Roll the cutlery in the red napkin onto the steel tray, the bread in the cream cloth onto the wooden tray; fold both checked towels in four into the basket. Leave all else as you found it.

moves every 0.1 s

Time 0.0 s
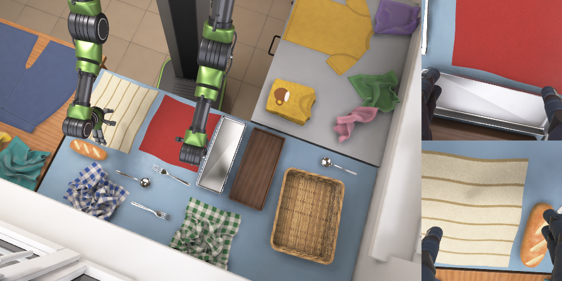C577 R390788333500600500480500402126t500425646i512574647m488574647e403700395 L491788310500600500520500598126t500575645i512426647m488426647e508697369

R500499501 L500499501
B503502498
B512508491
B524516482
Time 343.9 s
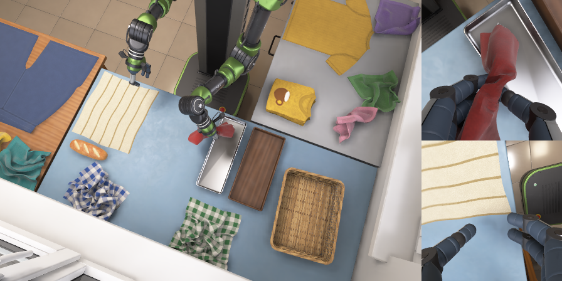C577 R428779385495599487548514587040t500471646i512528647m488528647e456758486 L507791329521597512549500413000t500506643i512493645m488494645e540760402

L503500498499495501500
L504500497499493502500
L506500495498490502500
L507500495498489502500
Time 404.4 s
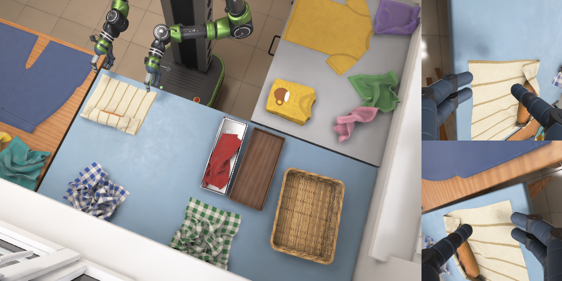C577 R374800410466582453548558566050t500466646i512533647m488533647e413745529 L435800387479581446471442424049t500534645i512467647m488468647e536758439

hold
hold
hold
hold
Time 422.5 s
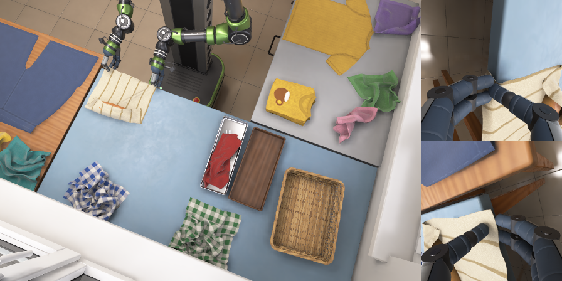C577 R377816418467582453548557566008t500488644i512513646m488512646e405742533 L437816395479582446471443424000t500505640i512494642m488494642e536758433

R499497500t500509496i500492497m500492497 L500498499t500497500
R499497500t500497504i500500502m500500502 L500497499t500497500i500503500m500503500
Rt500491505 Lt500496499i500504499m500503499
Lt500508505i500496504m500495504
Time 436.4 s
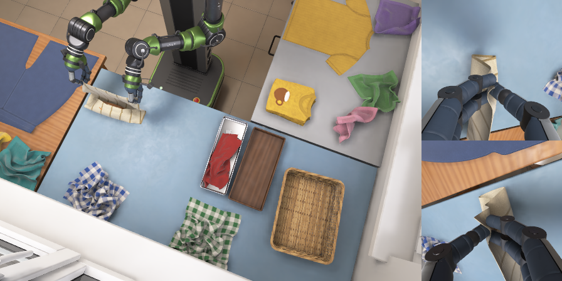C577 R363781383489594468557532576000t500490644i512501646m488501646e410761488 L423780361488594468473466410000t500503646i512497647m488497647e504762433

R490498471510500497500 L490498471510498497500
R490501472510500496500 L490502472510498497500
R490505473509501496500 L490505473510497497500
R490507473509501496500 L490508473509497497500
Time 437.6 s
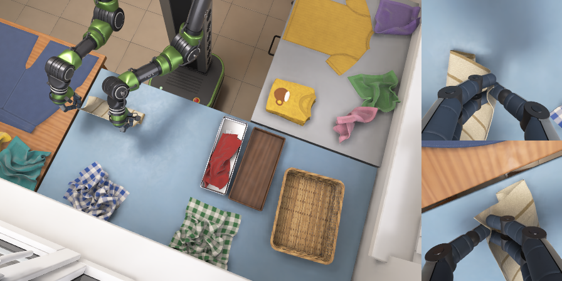C577 R353790357501600502561498580000t500490644i512501646m488501646e394758448 L413790335501600501479501402000t500503645i512497647m488497647e479754408

R493524481509501497500 L494524481509498497500
R494525483509501496500 L495525483509498497500
R495525486509500496500t500509496i500493497m500492496 L496525486509499497500
R496524489508500497500t500511495i500491496m500490495 L497524489508499497500
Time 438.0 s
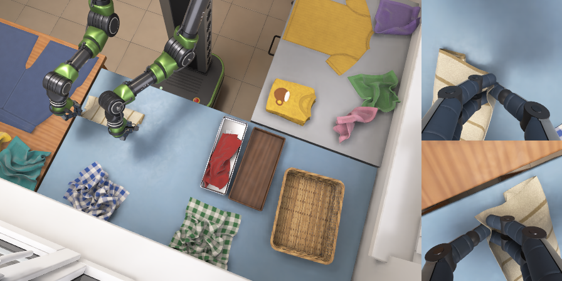C577 R351798352505599512561488578000t500490644i512501646m488501646e391754439 L411798329504599511481512402000t500503645i512497647m488498647e473749401

R498522493507500498500t500513494i500489495m500489494 L498522493508500497500
R499519496506500498500t500509496i500493497m500492496 L499519495506500497500
R500515498505500498500t500507497i500495497m500494497 L500515497505500498500
R500510499 L500511499
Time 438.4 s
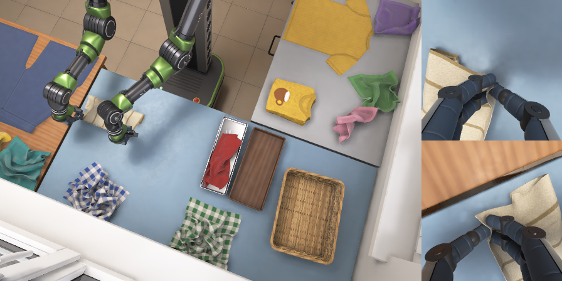C577 R350804350507598519560481577000t500490644i512501646m488501646e389751433 L410804327507598519482520404000t500503645i512497647m488498647e470745396

R500506500502500499500
L501502500501500500500
Ri500494498 L501500501
Rm500493497
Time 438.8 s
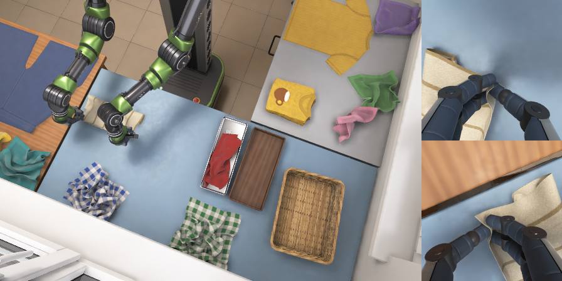C577 R350806350509597521560478577000t500491644i512501645m488501646e388751432 L410806327508597521482522404000t500503645i512497647m488498647e469744395

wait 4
R501499501 L502499501
hold
hold
hold
R502501501 L501501501
R502503502499500501500 L501503502499500500500
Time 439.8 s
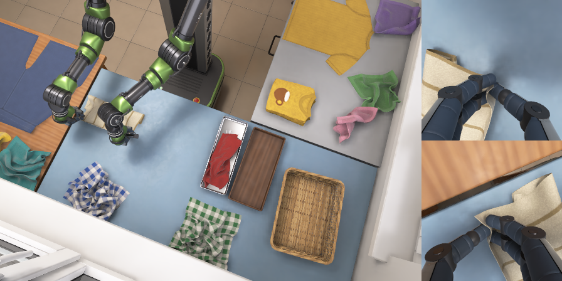C577 R350807350509597521560478577000t500490644i512501646m488501646e388751432 L410807327508597521482522404000t500503645i512497647m488498647e469744395

R502506503498500501500 L502507503498500501500
R502509504497500502500 L502510504
R502511504497500502500 L502511504497500501500
R502512505497501502500 L502511504497500501500
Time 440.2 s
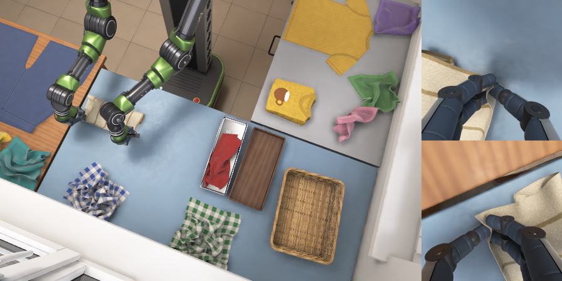C577 R351810351507598518561481577000t500490644i512501646m488501646e389752434 L411810328507598519482520404000t500503645i512497647m488498647e470745396

R502510504497500502500 L502511503497500501500
R501508503497500501500 L502509502497500501500m500517491
R500505500497500501500t500505498i500498498m500498498 L502505500497500501500t500485491i500512493m500511494
R499503500497500501500t500501500i500505500m500505500 L501502498497500501500t500495497i500504497m500504498
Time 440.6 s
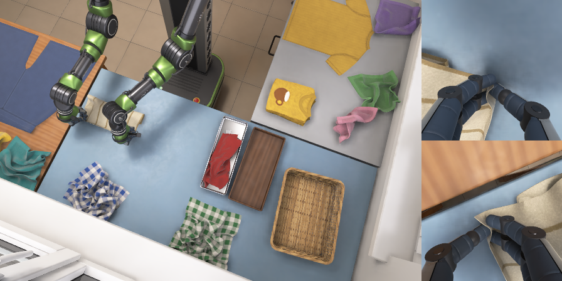C577 R351812351506599515561484578000t500491644i512502646m488502646e390753437 L411813328506599516482516403000t500503645i512497647m488497647e471747398

R498501499497500501500t500495501i500512501m500512500 L501500497497499501500t500511500i500490499m500489500
R497500498497500501500t500496501i500510501m500510500 L500500497497499502500t500505500i500496499m500496500
R497499498497500501500t500491502i500513501m500513501 L500500497497500502500t500514501i500487500m500487500
R498499498497500502500t500496501i500506501m500506501 L501500497497500501500t500505500i500494500m500494500
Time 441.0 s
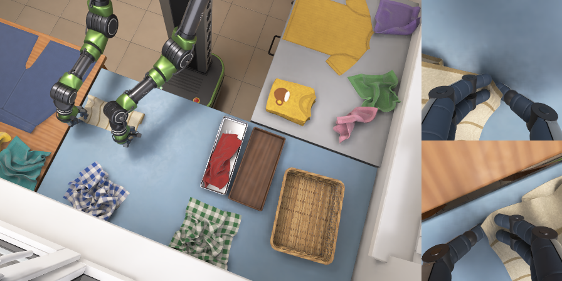C577 R350813350505599512561487578012t500485645i512514647m488514647e390754438 L411813327504599513482513403006t500513645i512489646m488489646e472747399

R498499498497500502500t500493500i500507500m500507500 L501500497497500501500t500510500i500489500m500489500
R498499498497500502500t500497500i500503500m500503500 L501500497496500501500t500503500i500496500m500496500
R498499498496500501500t500494500i500506500m500506500 L500499497t500508500i500493500m500492500
R498499497t500497500i500504500m500504500 L500499497497500501500t500504500m500496500
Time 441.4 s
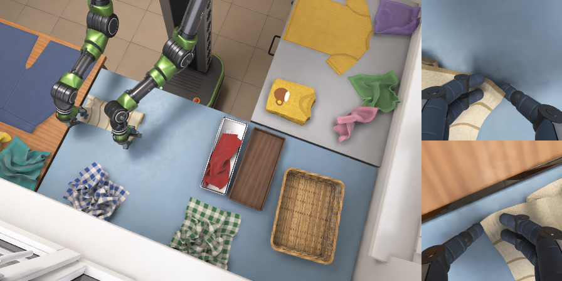C577 R349813349503600509561491579021t500481646i512518647m488518647e390754438 L411813326504599509482510402019t500518645i512482646m488483646e473748399

R497499496497500501500t500495500i500505500m500505500 L499499495497500501500t500506500i500495500m500494500
R497499493t500497500 L499499492t500503500
R496499490 L497499489m500498500
R495498487 L496497487
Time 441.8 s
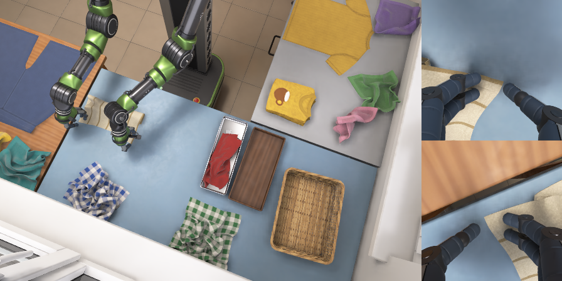C577 R348813347502600507561493579030t500476646i512523647m488523647e390754438 L410813323503600507482507402029t500524645i512478646m488477646e472747399

R495493487 L496493487
R496487489 L496487489
R497477492 L497478492
R499470495 L499471495
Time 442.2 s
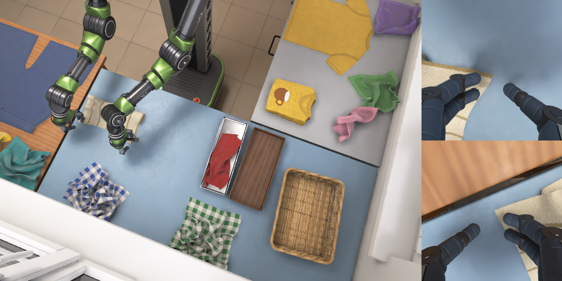C577 R346809343502600507561493579030t500476646i512523647m488523647e388752434 L408809319503600507482507402029t500524645i512478646m488477646e470745396

R499465496 L499465496
R500464497 L500464496
R500468497 L499468497
R500474498 L500474498
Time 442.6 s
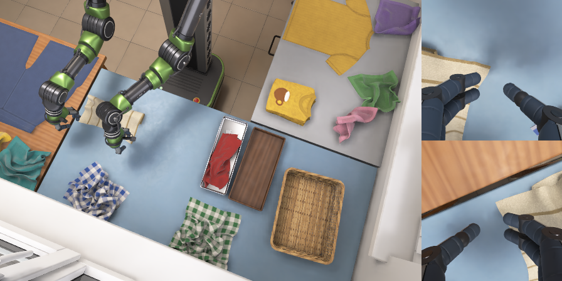C577 R346799342502600507561493579030t500476646i512523647m488523647e388751432 L408799318503600507482507402029t500524645i512478646m488477646e469744395

R500483499
L501491500
hold
hold
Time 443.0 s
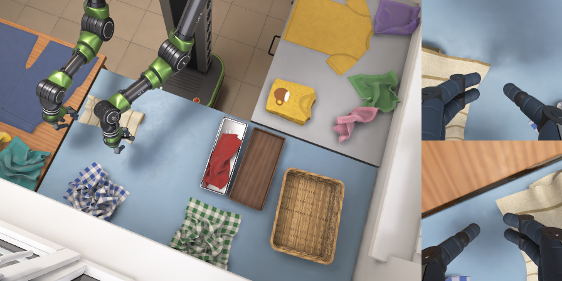C577 R346795342502600507561493579030t500476646i512523647m488523647e387750431 L408796318503600507482507402029t500524645i512478646m488477646e469744394

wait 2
R500497502499501500500 L500498504t500501500i500499500m500499500
R499494504t500499500 L499497508499501501500t500504500i500496500m500496500
R496487508498502501500 L496496516499502501500
R494481511498502501500i500501500m500501500 L494495523499503501500t500504500i500496500m500496500
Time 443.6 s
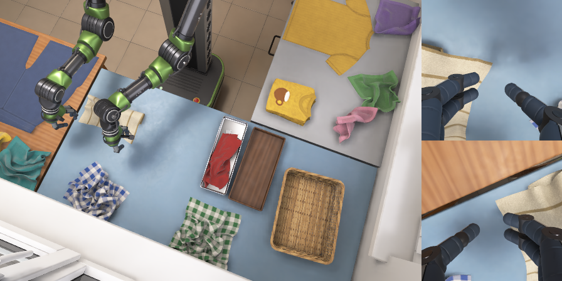C577 R345794342502600506562494578031t500475646i512523647m488523647e387751432 L407795320502600506481507402035t500527645i512475646m488475647e470745396

R491475514498503501500 L491493530499504501500t500505500i500494500m500495500
R489471517497503501500t500499500i500502500m500502500 L490492535499504501500i500496500
R488468518497504501500m500501500 L489491539499505501500t500507500i500493500m500493500
R488467519497504501500t500498500m500501500 L489491540499505501500t500504500i500496500m500496500
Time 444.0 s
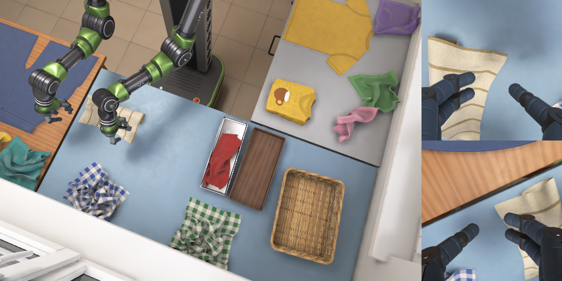C577 R342787346501600503564497577033t500475646i512524647m488524647e387752435 L405793328502600505477505403043t500531646i512470646m488470647e471748402

R488468519497504501500t500499500m500501500 L488491539499505501500t500507500i500493500m500493500
R489469519497504501500t500499500i500501500 L488493537498504501500t500503500i500496500m500496500
R491471519497504501500m500501500 L487495534498504501500t500507500i500493500m500493500
R493474519498504501500t500499500i500501500m500501500 L486498532t500503500i500496500m500496500
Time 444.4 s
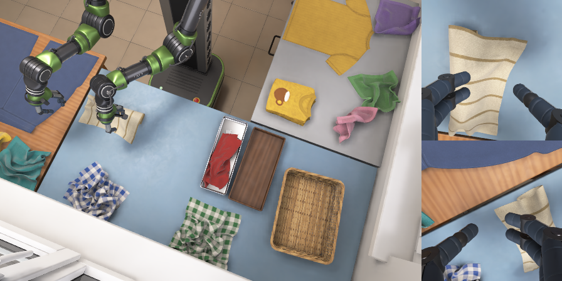C577 R338777352500600500568500574035t500473646i512525647m488525647e386753438 L401791340501600503472503404055t500537646i512464646m488464647e472751408

R495477519498504501500 L485500528499503501500t500506500i500493500m500494500
R497479520498504501500t500499500i500501500m500501500 L485503526499503500500i500496500
R498479519497504501500m500501500 L484504524499503500500t500506500i500494500m500494500
R498479519497504501500t500499500i500501500m500501500 L484504524499503501500t500504500i500497500m500496500
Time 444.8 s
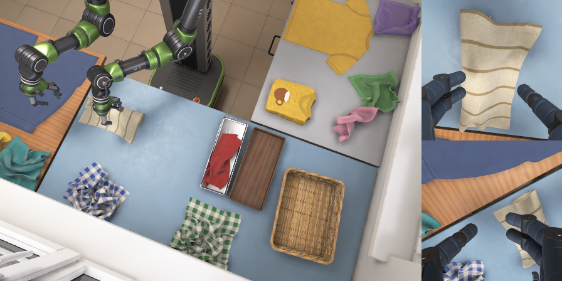C577 R336770358499600497571503570037t500472646i512526647m488526647e386754440 L395791349501600501469502405068t500543646i512458646m488458647e472752412

R498480519497504501500m500501500 L484504523t500505500i500495500m500494500
R498481520497503501500t500499500i500501500m500501500 L485504524499503501500m500496500
R498482518497503501500 L485504522t500505500i500495500m500495500
R499483516498503501500 L487503520i500496500
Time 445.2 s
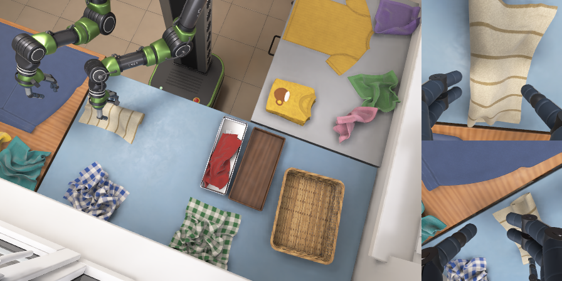C577 R335764364498600493574506567039t500472646i512527647m488527647e386755443 L390793357500600500466500406078t500548646i512453647m488453647e470752414

R499486512 L490502515499502500500
R500490509499502501500 L493501510
L497501506m500499500
R501497503
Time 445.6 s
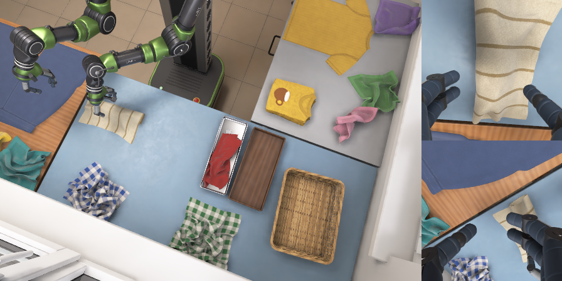C577 R335760367497600492575508566039t500471646i512527647m488527647e386755444 L387794360500600500465500406083t500551646i512451647m488451647e469752416

L501500502500500501500
L501499501
hold
hold
